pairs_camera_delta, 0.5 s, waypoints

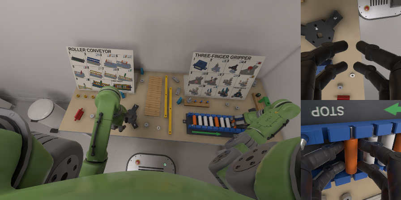R 517 145 795, -33 41 85, -94 -22 -26, 19, tips 18 -17 146, 18 18 146, -18 17 146, -18 -17 146. L -147 119 672, 0 48 88, -23 85 -47, 11, tips 18 15 145, 18 -12 144, -18 -12 144, -18 12 144. Base. Camera 814, 0 -47 -88

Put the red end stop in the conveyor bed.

R: position x=-1 y=-9 z=-16 grip=+7 thumb thumb_x=+0 thumb_y=-3 thumb_z=+0 index index_x=+0 index_y=+3 index_z=+0 middle middle_x=+0 middle_y=+3 middle_z=+0 ring ring_x=+0 ring_y=-3 ring_z=+0 | L: position x=+0 y=-104 z=+72 rotation rx=+0.6 ry=+13.3 rz=+23.4 grip=+12 thumb thumb_x=+0 thumb_y=+5 thumb_z=+2 index index_x=+0 index_y=-7 index_z=+3 middle middle_x=+0 middle_y=-7 middle_z=+3 ring ring_x=+0 ring_y=+8 ring_z=+3 | base forward=+0 left=+0 turn_left=+0.0
